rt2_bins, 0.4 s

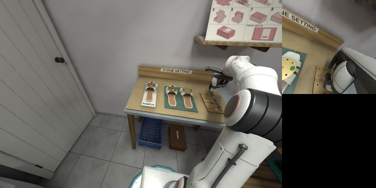R 701 -260 912, -1 1 -100, 92 -39 -1, 6, tips 24 46 155, 25 86 157, 9 62 105, -14 57 93, -31 56 84. Base. Camera 26 171 1364, 76 14 -64, 18 -98 0

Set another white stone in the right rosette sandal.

0 127 86 98 128 127 127 244 128 128 128 128 128 128 128 128 128 128 128 128 128 128 128 128 128 128
